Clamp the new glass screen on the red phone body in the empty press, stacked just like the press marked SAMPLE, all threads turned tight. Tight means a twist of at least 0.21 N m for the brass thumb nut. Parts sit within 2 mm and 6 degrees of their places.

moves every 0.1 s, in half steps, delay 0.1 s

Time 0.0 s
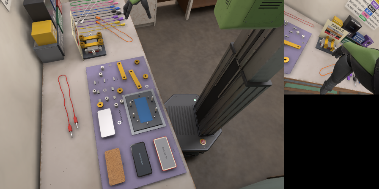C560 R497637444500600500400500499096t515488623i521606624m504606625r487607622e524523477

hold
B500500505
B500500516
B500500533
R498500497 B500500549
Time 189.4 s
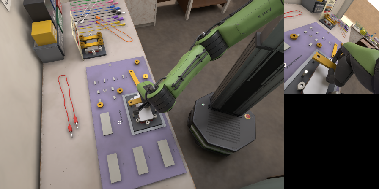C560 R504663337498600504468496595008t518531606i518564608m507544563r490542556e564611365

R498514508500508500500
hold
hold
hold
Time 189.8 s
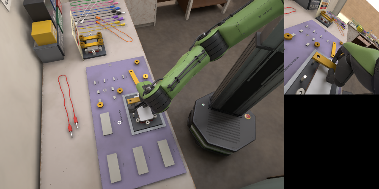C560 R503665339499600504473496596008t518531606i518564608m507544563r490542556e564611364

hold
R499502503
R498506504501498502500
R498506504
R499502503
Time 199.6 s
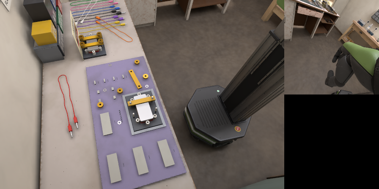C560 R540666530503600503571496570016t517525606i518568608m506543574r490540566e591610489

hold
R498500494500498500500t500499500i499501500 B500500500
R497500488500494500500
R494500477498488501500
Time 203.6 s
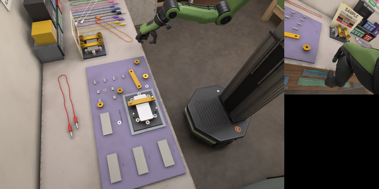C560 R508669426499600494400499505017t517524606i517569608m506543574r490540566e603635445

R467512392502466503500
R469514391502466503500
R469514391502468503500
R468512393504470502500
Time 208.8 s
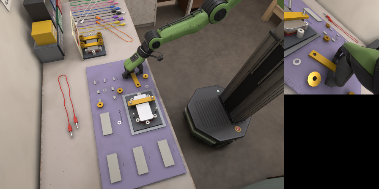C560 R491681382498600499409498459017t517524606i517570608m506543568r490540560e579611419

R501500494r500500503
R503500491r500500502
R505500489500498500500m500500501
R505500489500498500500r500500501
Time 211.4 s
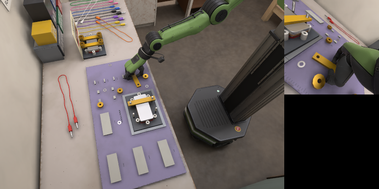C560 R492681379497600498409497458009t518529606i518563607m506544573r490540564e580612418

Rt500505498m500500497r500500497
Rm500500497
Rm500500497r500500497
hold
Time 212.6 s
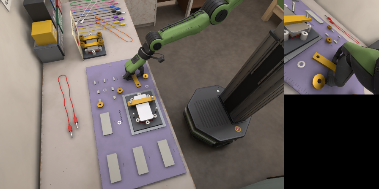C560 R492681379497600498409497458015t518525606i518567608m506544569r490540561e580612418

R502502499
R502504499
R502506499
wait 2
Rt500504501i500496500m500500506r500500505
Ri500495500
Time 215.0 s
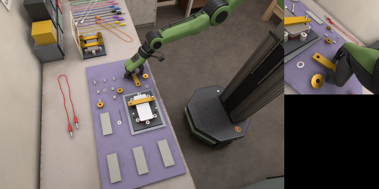C560 R493679380498600498409497459008t518530607i518562608m507544565r490541557e581613418

R495466578499518498500m500501498r500501499
R493470597500522500500
R492472602500524500500
R493472604502526499500
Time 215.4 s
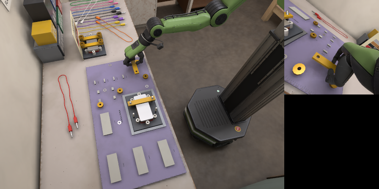C560 R492672397497600498404497471009t518530607i518562608m507545562r490542556e585620425

R493474604501528497500
R493478604500530500500
R493480604500530500500
R495482605502530499500
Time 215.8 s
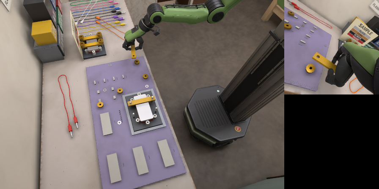C560 R490667418497600498400497491009t518530607i518562608m507545562r490542556e587624436

R493484607502530499500
R493484607502530499500
R494486608502530499500
R494488608502530499500
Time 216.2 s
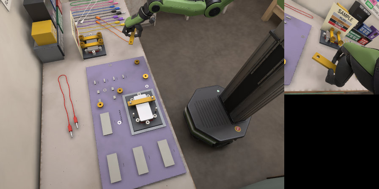C560 R489664440498600499401498513009t518530607i518562608m507545562r490542556e587624448

R493492604502530499500
R494492591501526502500
R496494573501520502500
R499496542500512500500
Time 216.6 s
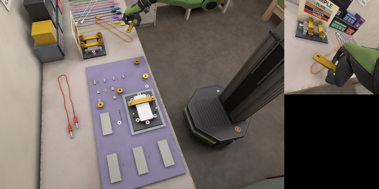C560 R488662460498600500405498532009t518530607i518562608m507545562r490542556e586621458

hold
R501500502
R501500502
hold
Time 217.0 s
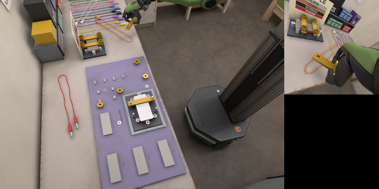C560 R488662463498600500407498536009t518530607i518562608m507545562r490542556e585621460

hold
hold
B500500504
B500500511
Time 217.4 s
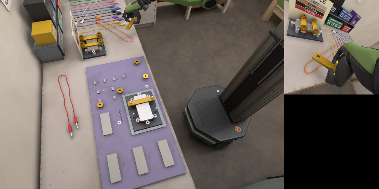C560 R488662463498600500407498535009t518530607i518562608m507545562r490542556e585621460

B500500521
R501500497 B500500530
R499500496 B500500538
Rt498504497r500501500 B500500546
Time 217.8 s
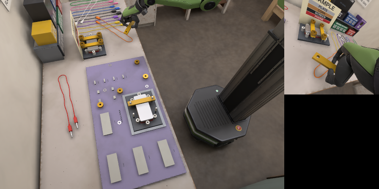C560 R485662451498600500404498529009t518530607i518562608m507545562r490542556e583621456

B500500553
B500500560
R501498497 B500500565
B500500571
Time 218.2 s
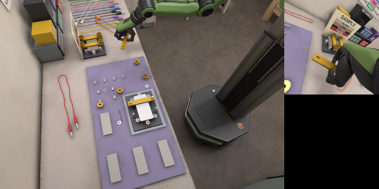C560 R480662422498600500401498514009t517530607i518563608m507545562r490543556e576621443

B500500576
B500500580
B500500583
B500500585
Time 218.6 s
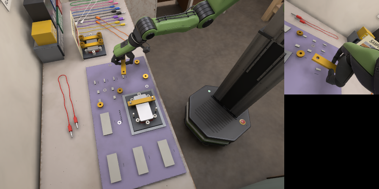C560 R481662380499600499400498492009t517530607i518563608m507545562r490543556e570620422

B500500587
B500500588
B500500587
B500500585
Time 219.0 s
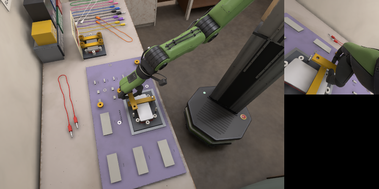C560 R493662335499600499406499467009t517530607i518563608m507545562r490543556e569620398

B500500583
B500500581
B500500577
B500500572
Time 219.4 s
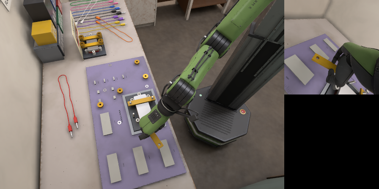C560 R514662296499600499416499446009t517530607i518563608m507545562r490543556e574620375

B500500566
B500500560
B500500554
R500500500 B500500546
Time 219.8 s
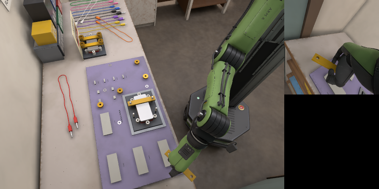C560 R538662269499600499427498431009t517530607i518563608m507545562r490543556e581620357

B500500538
R498500501 B500500530
B500500522
B500500513
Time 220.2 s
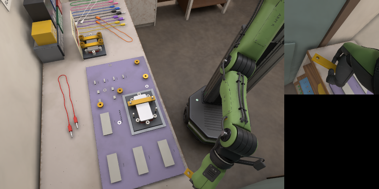C560 R552662256499600499435498424009t517530607i518563608m507545562r490543556e588620348

R499498503
hold
hold
hold
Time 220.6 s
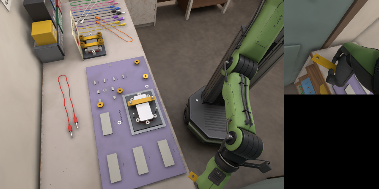C560 R554662255499600499436498423009t517530607i518563608m507545562r490543556e589621346

R502500499
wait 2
R496498508500504500500
R490498514499508498500
R482496527499514498500
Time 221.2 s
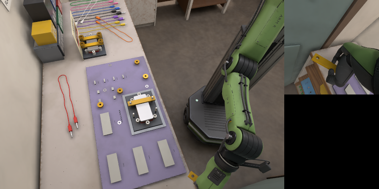C560 R554662255499600499435498424009t517530607i518563608m507545562r490543556e588621347

R475494539501518497500
R465492551499526496500
R459492560499534496500
R456492564499538496500
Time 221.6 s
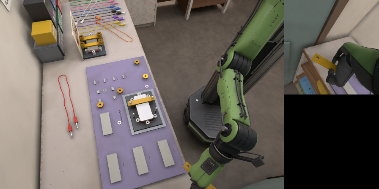C560 R549661263501600498426499433009t517530607i518563608m507545562r490543556e585622352

R458494563499538496500
R460494559499538496500
R462496555499538496500
R463496552501538497500
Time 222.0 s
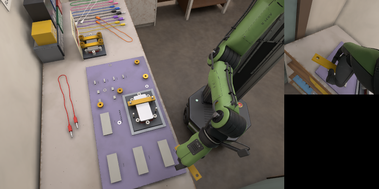C560 R541660275503600496411501455009t517530607i518563608m507545562r490543556e579623360

R466498550502538496500
R468498549502538496500
R470498545501538497500
R471498542501538497500
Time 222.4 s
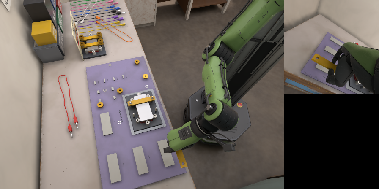C560 R534659286505600495402504481009t517530607i518563608m507545562r490543556e574622364

R472500541501538497500
R474500540501538497500
R475500539502538499500
R477498537502538499500
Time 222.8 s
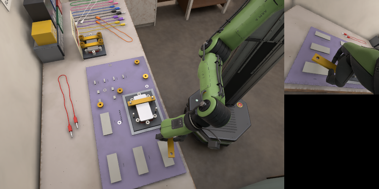C560 R528659294506600494401506509009t517530607i518563608m507545562r490543556e571620366

R478498535502538499500
R479500534502538499500
R478500532502538499500
R478500532503540501500
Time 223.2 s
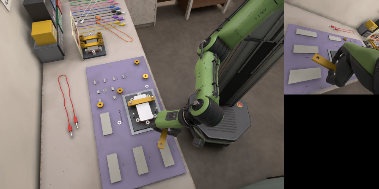C560 R523660301505600493407507536009t517530607i518563608m507545562r490543556e569618366

R479502534503538501500
R479502534503538501500
R479502534504538502500
R479502534504538502500
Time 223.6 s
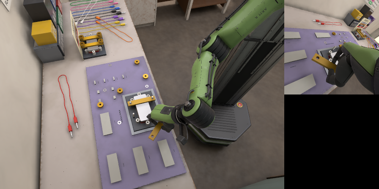C560 R519660308503600494420506560009t517530607i518563608m507545562r490543556e567616364

R479502534504538502500
R478502535505538504500
R478504535505538504500
R476504536505538504500
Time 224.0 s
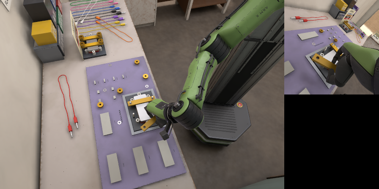C560 R514661314500600496440503580009t517530607i518563608m507545562r490543556e566613361

R475506539507538503500
R475506539507536503500
R478508535504534502500t501504497
R482512527503526501500
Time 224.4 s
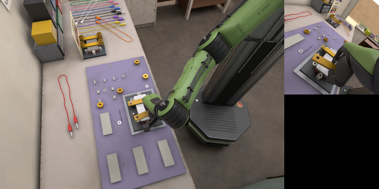C560 R509662322497600500463499593009t517530607i518563608m507545562r490543556e564608358

R489516520501516502500
R495512511501508502500
hold
R500498500500500500500
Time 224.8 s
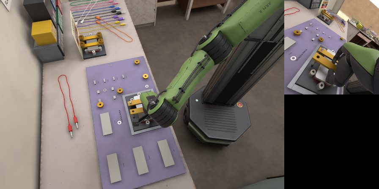C560 R506665327496600502477497597009t518530607i518563608m507545562r490543556e563605355

hold
hold
hold
R500500500500498500500
R500500500500496500500
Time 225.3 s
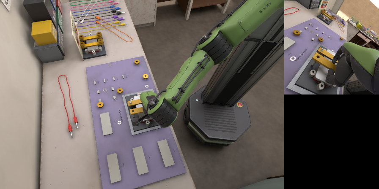C560 R506665327496600502477498597009t518530607i518563608m507545562r490543556e563605355

R502502499500496500500
R502502499500496500500
R502502499500496500500
R500502500500496500500
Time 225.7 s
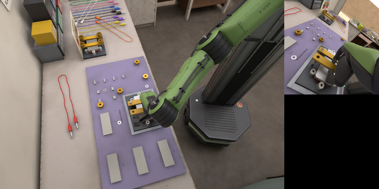C560 R506665326497600502474498596009t518530607i518563608m507545562r490543556e563606356

R500502500500496500500
hold
R502500499500498500500
hold
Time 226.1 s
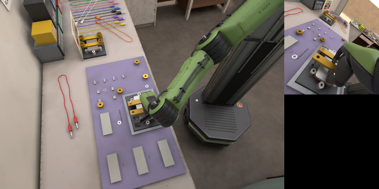C560 R506666326496600502472498596009t518530607i518563608m507545562r490543556e563607357

hold
R500498500
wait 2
R500500500
R501502502501500497500
R501502502
R500502500
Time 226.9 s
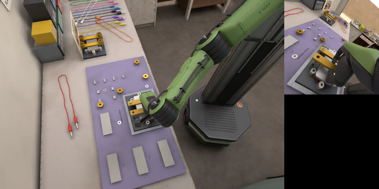C560 R506666327497600502471498596009t518530607i518563608m507545562r490543556e563607356

R500504500500498500500
R501504502500496500500
R500502500
R499502498498500501500
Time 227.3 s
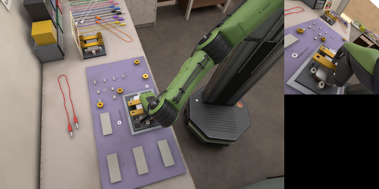C560 R506667327498600502470498595009t518530607i518563608m507545562r490543556e563607357

R499502498498504501500t498504497
R502502499498506501500
R502500499500506500500
R503502501
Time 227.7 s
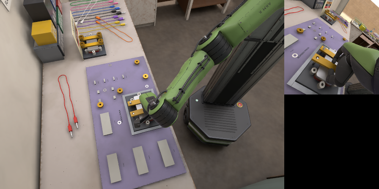C560 R506667326497600501472498596008t517530606i518563608m507545562r490543556e563606356

hold
R503502501500496500500
R501502502
R501502502500496500500
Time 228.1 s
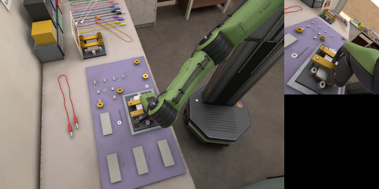C560 R506668326498600501472498596008t517530606i518563608m507545562r490543556e563606356

R500504500
R500504500
hold
hold
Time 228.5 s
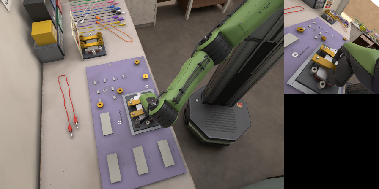C560 R506668326498600501471498596008t517530606i518563608m507545562r490543556e563607356

R500500500499502503500
R500500500497502507500
R503498501498502508500
R503498501498502508500
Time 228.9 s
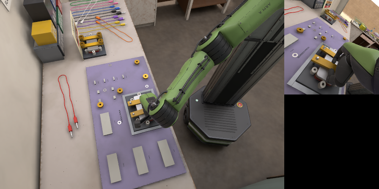C560 R506668326496600501471498596008t517530606i518563608m507545562r490543556e564607356

R503498501498502508500
R502496499497502509500
R503496501497502509500
R503498501498502508500
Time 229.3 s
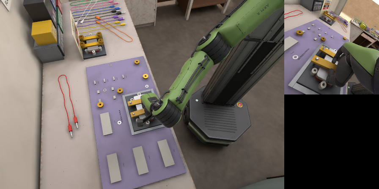C560 R506668326490599499473498596008t516530606i518563608m507545562r490543556e564609359

R500500500498504504500
R502502499498506501500
hold
R503502501500498500500
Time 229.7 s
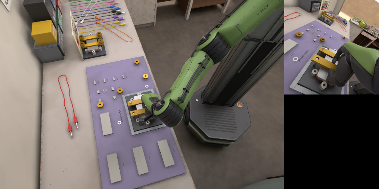C560 R506668326486599498476498597008t516530606i518563608m507545562r490543556e564610360

R501500502500494500500
R502500503501492502500
R499498503500494500500
R498498501500496500500
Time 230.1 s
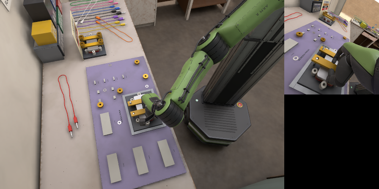C560 R506668326486599498473498596008t517530606i518563608m507545562r490543556e564611361

R497498499500500500500
R497498499500504500500
R499498498500506500500
R502500499500504500500
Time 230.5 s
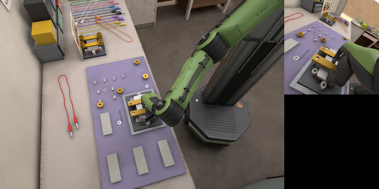C560 R506668326486599498473498596008t517530607i518563608m507545562r490543556e564611361

R502502499
R503504501
R502502499500498500500
hold
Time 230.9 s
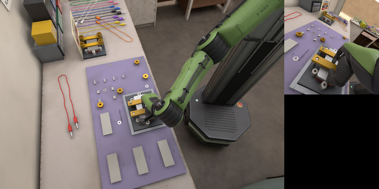C560 R506669326486599498474498597008t516530606i518563608m507545562r490543556e564610360

R500500500
hold
hold
R500504500t501503498
